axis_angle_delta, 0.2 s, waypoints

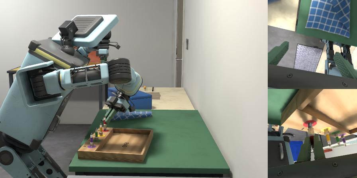R 318 -107 88, -50 -52 -69, 72 -69 -1, 9. L 255 387 270, 0 0 -100, 0 -100 0, 110. Base. Camera 506 -1806 557, -3 98 -18, 100 3 0

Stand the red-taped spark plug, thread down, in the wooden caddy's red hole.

right position: 0.0 0.0 -1.2; gripper: 0.0
left position: 0.0 0.0 0.0
